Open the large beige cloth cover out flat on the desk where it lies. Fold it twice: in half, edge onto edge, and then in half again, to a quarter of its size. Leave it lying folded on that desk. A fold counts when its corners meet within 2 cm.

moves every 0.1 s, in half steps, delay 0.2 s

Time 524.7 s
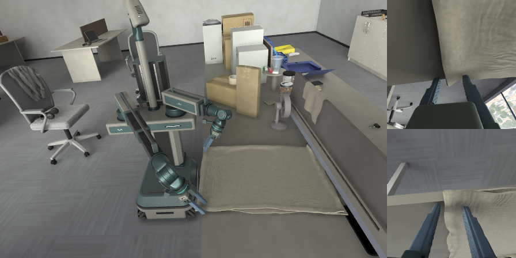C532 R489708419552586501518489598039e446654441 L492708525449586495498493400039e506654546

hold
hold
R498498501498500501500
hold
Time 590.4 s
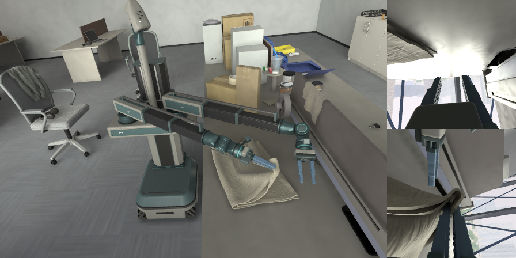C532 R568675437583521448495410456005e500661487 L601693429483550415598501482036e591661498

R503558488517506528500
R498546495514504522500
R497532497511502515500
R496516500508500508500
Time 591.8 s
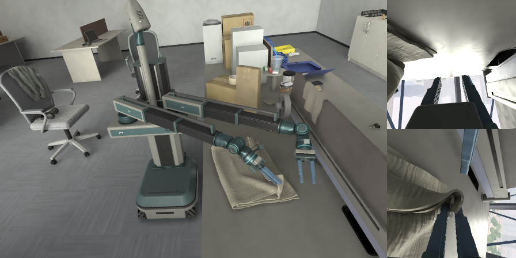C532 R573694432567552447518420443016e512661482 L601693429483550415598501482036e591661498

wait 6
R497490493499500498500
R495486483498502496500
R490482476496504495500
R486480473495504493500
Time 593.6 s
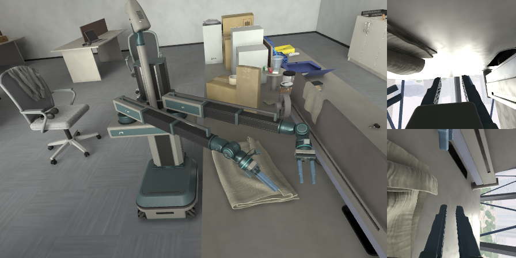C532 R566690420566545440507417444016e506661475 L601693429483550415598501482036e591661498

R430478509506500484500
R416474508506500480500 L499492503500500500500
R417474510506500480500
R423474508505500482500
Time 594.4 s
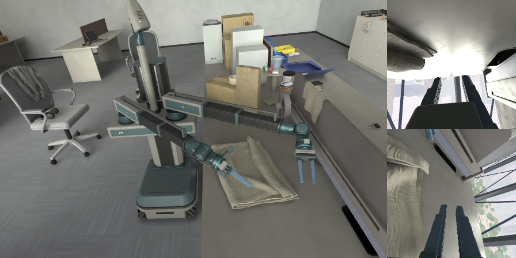C532 R539683422575534443488422438016e477661476 L601693429483550415598501482036e592661498

hold
hold
hold
R510504502497498508497 L492500501502504499494
R521514502494496516494 L485506500505508498483
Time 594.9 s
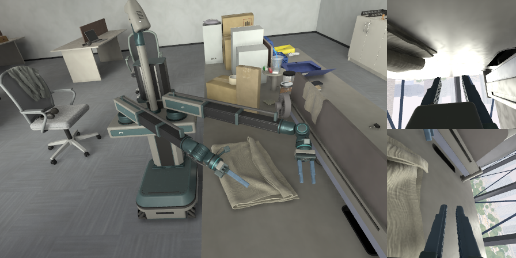C532 R537683422575534443488423438016e474661477 L601693429483550415598501482036e592661498

R531522502491496524500 L477512497510512498500
R537526499491494528492 L474516496512516497474
R540528502489492531500 L472516497511518495500
R539528500489492531500 L473514499511518495496
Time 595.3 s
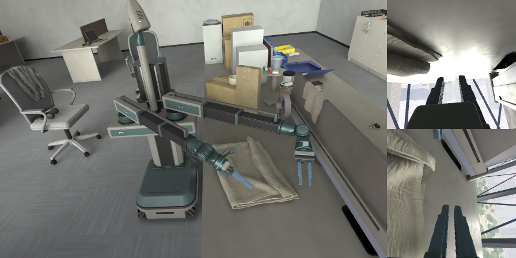C532 R541686422572539443497419441009e479661476 L599695429479554418597501476026e591661496

R538526501489490531500 L475512498509516496500
R536526502491488530495 L478512499509514496500
R534524503492488527500 L478510501509514496500
R529520502493490525500 L480506500507512495495
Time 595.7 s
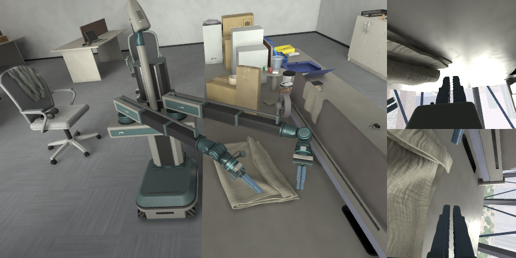C532 R550693422566550444520417448005e491661475 L593700428471560426593501464004e592661491

R523514503494492520500 L484504498505510496500
R516508502496492515500 L489502500504508498500
R507502501 L494498501
hold
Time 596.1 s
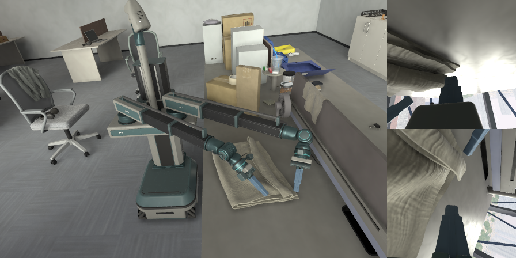C532 R557699422560560446540420456000e501661473 L589703427466566432589500455000e591661487

R499494503500500500500
hold
R498496501
R498504501e502510499 L499504503e502510499
R498518501e502524499 L499518503e502524499
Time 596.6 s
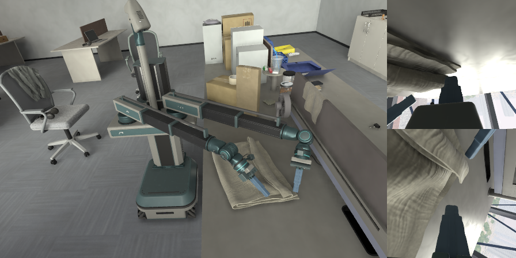C532 R558699422559561447542420457000e503661473 L589703427466566433589500454000e591661486

R498528501e502532499 L499528503e502532499
R498522501e502528499 L499522503e502528499
R499508503 L499508503
hold
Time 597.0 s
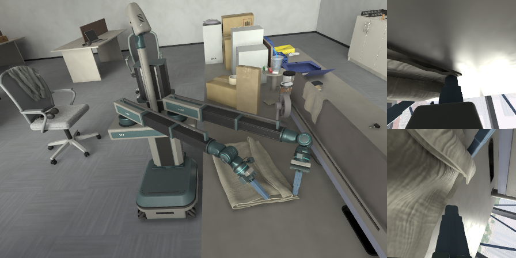C532 R558704422559561447542420457000e503665473 L589707427466566433589500454000e591665486

R500498500
hold
hold
R498500501501500502500 L500502500
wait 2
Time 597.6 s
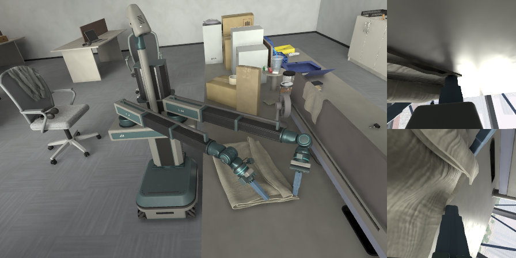C532 R558705422559561447542420457000e503667473 L589708427465565432589500454000e591667486

R500498500
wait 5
R500498500
hold
hold
R500500500501500502500
hold
R500500500
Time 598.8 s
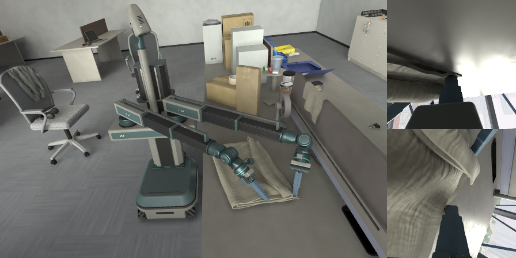C532 R558706422559561447543421456000e503667472 L589708427465565432589500454000e592667486

R498498501
hold
hold
R500500500503500501500
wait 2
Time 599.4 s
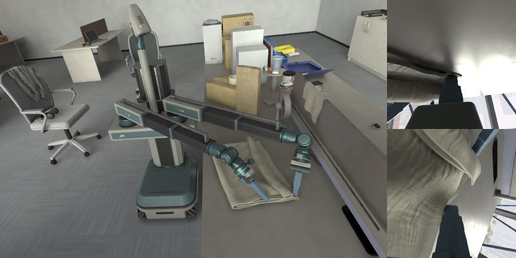C532 R558706422558562447544421456000e504667472 L589708427465565432589500454000e592667486

hold
R500500500501500502500
hold
R498500501
hold
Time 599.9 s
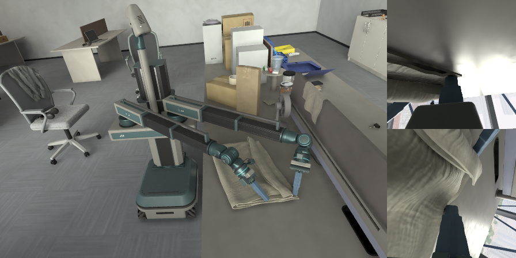C532 R558707422558563448544422455000e504667472 L589708427465565432589500454000e592667486

hold
R496498500
R492498501
R487500499
R482500499
R480498500
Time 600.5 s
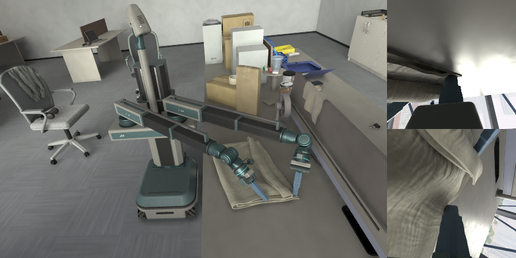C532 R557707422558563448544422455000e503667472 L589708427465565432589500454000e592667486

R478498501
R481500502
R483500501
R487498501
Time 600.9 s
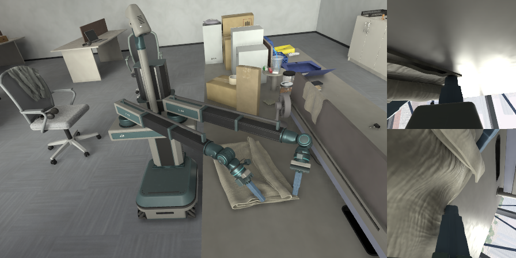C532 R554707422558563448544422455000e500667472 L589708427465565432589500454000e592667486

R491498500
R494500501
R496500500
hold
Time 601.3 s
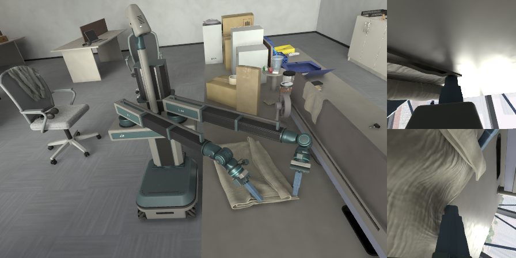C532 R552707422558563448544422455000e498667472 L589708427465565432589500454000e592667486

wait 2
R496498500
R491498500
R487498499
R484498498
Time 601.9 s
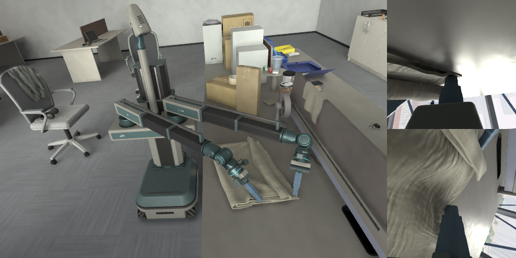C532 R551707422558563448544422455000e497667472 L589708427465565432589500454000e591667486

R481498497
R481498497
R482498499
R483498501
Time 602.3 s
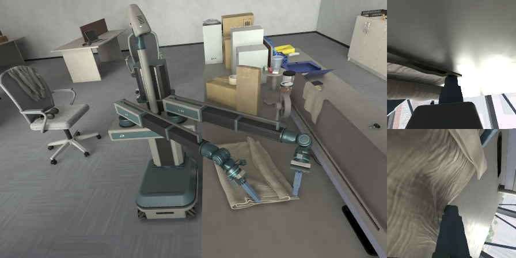C532 R548707421558563448544422455000e494667472 L589708427465565432589500454000e591667486

R483498501
R485498500
R488498499
R493498499
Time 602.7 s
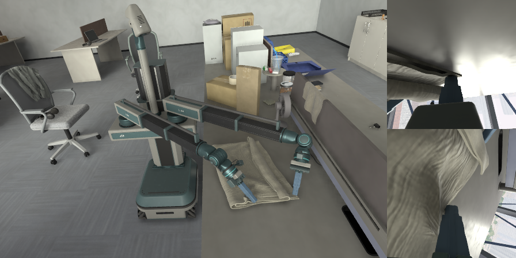C532 R545707421558563448544422455000e491667472 L589708427465565432589500454000e591667486

R496498500
hold
hold
R499484498496500495500
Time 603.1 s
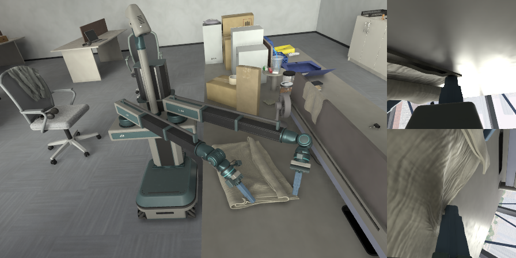C532 R543707421558563448544422455000e490667472 L589708427465565432589500454000e591667486

R498470496490502487500
R497456493488504481500
R493448488486506478500
R479452483491512475500
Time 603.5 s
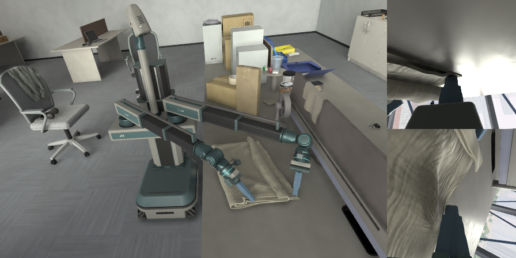C532 R543703420561557445539418459000e488667473 L589708427465565432589500454000e592667486

R470460481500516474500
R463470479505518476500
R460476478507518477500
R460478478509518476500
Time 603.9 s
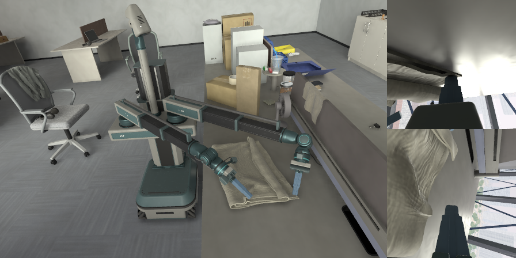C532 R538694416564543437519411459000e482667475 L589708427465565432589500454000e592667486

R460478478509518476500
R461478480507516477500
R466480482508514479500
R472484486506512484500
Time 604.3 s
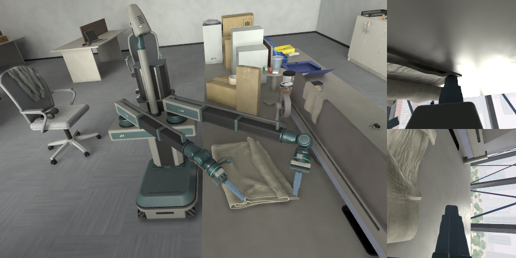C532 R530691412563537431500412453000e475667474 L589708427465565432589500454000e592667486

R475488489505510487500
R462492488506510489500 L498496501499500498500
R442494486508510488500 L498490501496500502500
R420494483511514484500 L500480500493500503500
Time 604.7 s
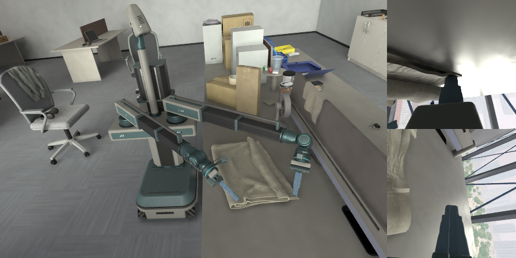C532 R523688408560532427483416448000e471667474 L589708427465565432589500454000e592667486

R403492479513516481500 L498472501489500505500
R396490478513518479500 L496468502487498506500
R397490480513518479500 L496468502487496506510
R417492484510516483500 L493472499490486507508
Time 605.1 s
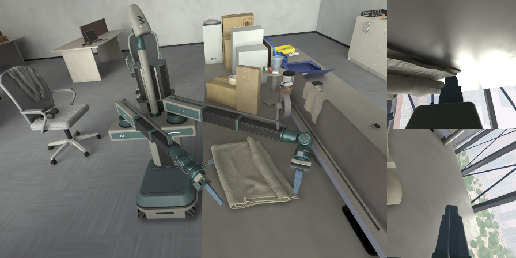C532 R508688404557532424469422445000e458667473 L589705427463560429589500454000e592667488

R437492486507512486500 L486476497492474508510
R464494492 L483480496494468507500
L483482496496466506516
R498496501 L482482495494464507500
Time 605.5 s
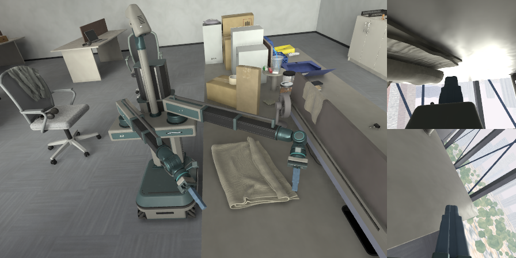C532 R490687400552530420453432444000e445667472 L588701427469552421593502464000e588667493

R499496503500500500500 L481478495494464507521
L481474497492466506500
L481474495488468503504
L481478495490472493500
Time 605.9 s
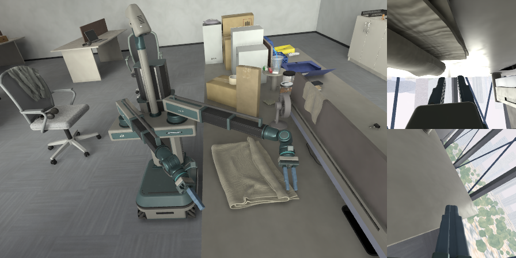C532 R489686400552530420452433443000e443667471 L583697425490547412600506492021e572667497

R498496501 L479486496496478480500
L479492496502486471500
L479498498507492466504
L481500497509496466500
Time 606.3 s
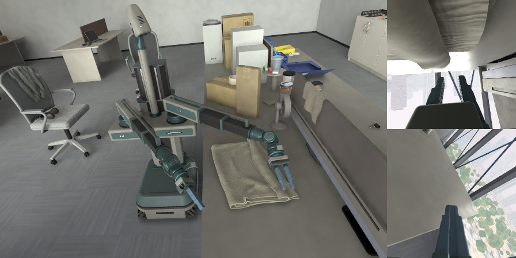C532 R489687400552530420452433444000e443667472 L580694424509543410600501510025e557667499

L481500497511496465500
L484498498512496467500
L483496496512496467503
L484494498513496466500
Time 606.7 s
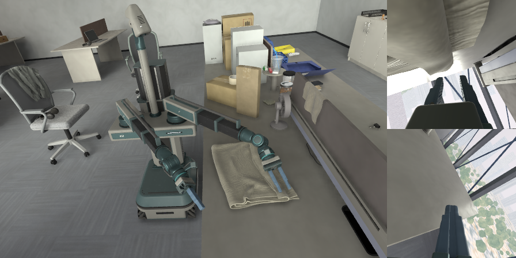C532 R489687400552530420452433444000e443667471 L575695423526544414595471514029e544667497

L481492497513496466500
L482490499513496466500
L482488499512496468503
L484488498513496470500
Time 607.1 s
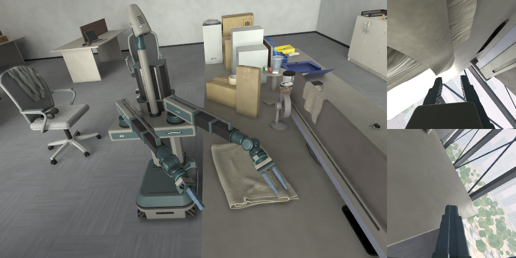C532 R489687400552530420452433444000e443667471 L572695422539544419584447512032e534667494

L486488497512496473500
L488488499510498478500
L492488501508498483500
L494490501
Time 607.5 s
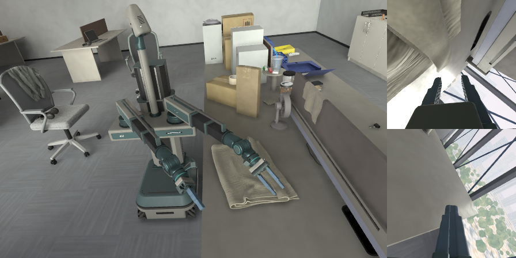C532 R489687400552530420452433444000e443667471 L569694421551541424570429509035e524667490

L496494502501500497500
hold
hold
hold
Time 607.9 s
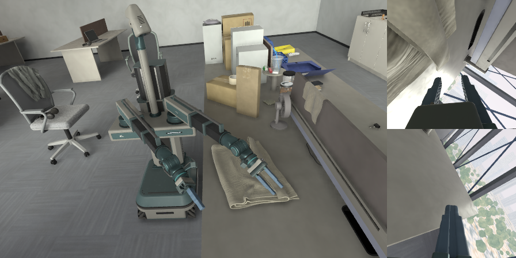C532 R489687400552530420452433444000e443667471 L568693421553540426566425507035e521667489

L498494501
L498498501503498501500
L497506499504496505500
L497514499508492508500
L499520498510490509500
L500522496511488510497
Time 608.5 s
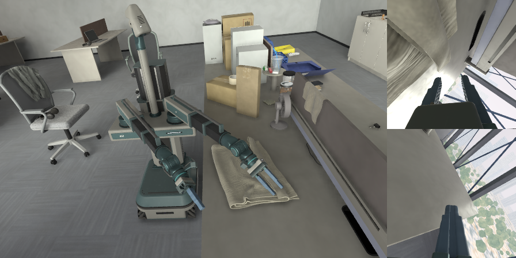C532 R489687400552530420452433444000e443667471 L568694421554542427567426507035e521667489

L503522497511488510500
L505518498508490509500
L506512499506494508500
L503506501504496505500
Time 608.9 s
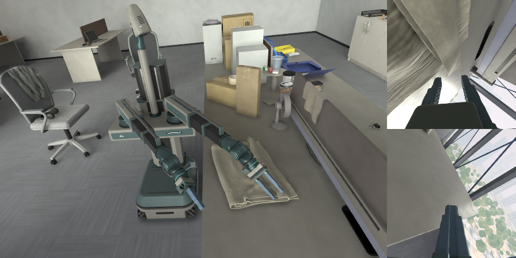C532 R489687400552530420452433444000e443667471 L569700420557551435571430507034e521667483

hold
hold
hold
L503496501500500500492
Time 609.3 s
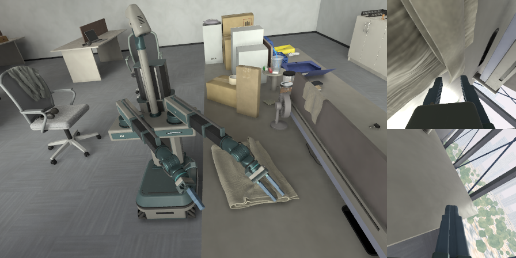C532 R489687400552530420452433444000e443667472 L570702420557555439573433508032e522667480

L507496501500500500482
L510494502
L508494503500500500475
L505494502
L505494502500500500490
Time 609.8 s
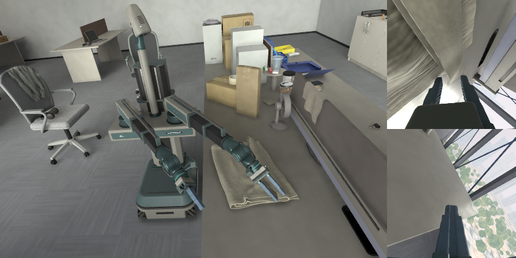C532 R489687400552530420452433444000e443667471 L571702420557555439574433508032e523667480

L503494501500500500495
L501496502
hold
hold
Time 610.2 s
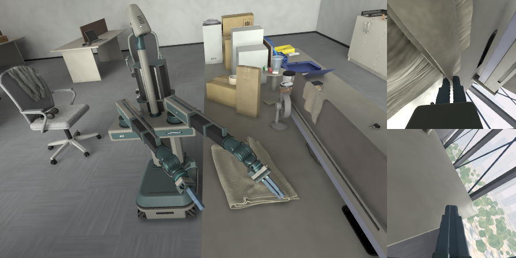C532 R489687400552530420452433444000e443667471 L572702420557555439573433508005e524667480

L498494501
hold
hold
hold
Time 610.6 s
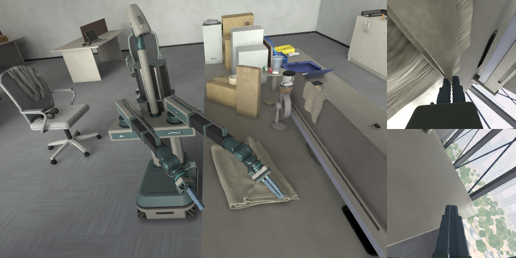C532 R489687400552530420452433444000e443667471 L573702420557555439574433508003e524667480

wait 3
L501490502495504502500
L503486503488510507500
L505482507482514510500
L507476506480516513500
L507476506479514516500
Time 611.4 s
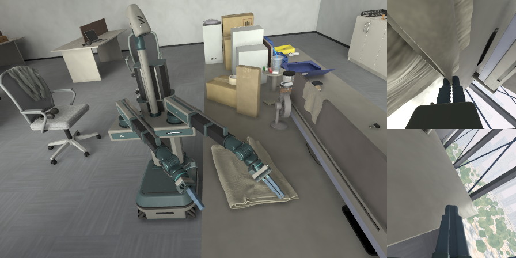C532 R489687400552530420452433444000e443667472 L573701420553554435575435508003e526667483

L509480505480512520500
L509486505483508525500
L508490503484506529500
L508492503487504530500
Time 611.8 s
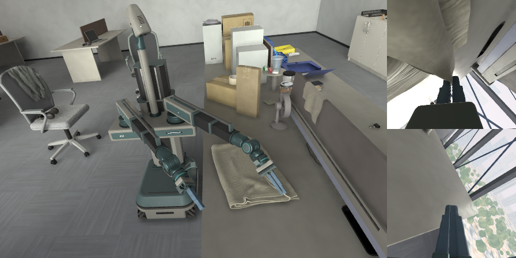C532 R489687400552530420452433444000e443667471 L575698421540548422583445509003e535667490

L508494503489502529500
L509494505491502530500
L509492505489504531500
L509490505491504530500
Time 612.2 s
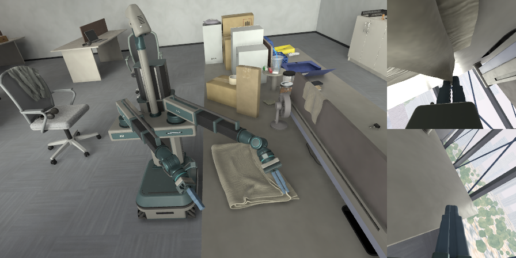C532 R489687400552530420452433444000e443667471 L577697422528547416593465511003e544667494

L508490503491502530500
L509490505494502531500
L509494505496504530500
L511498504498504531500
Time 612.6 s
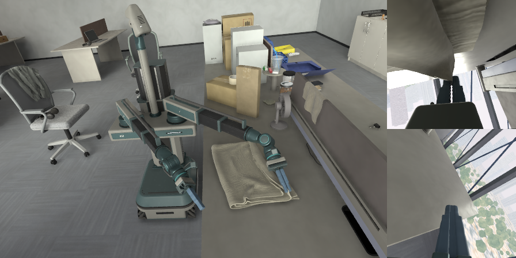C532 R489687400552530420452433444000e443667471 L579696422515545412599488511003e553667496

L511502504503502531500
L509504505505502531500
L509502505505504531500
L509502505507504530500
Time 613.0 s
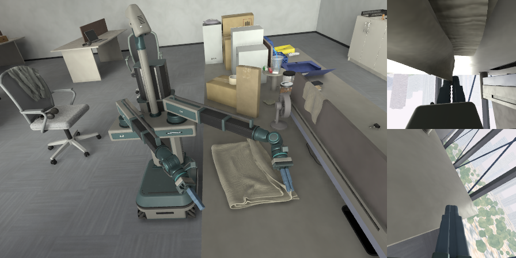C532 R489687400552530420452433444000e443667471 L582697423503546411599512509003e562667496

L509502505507502530500
L509500505507502532500
L509498505507504532500
L511500504510506528500
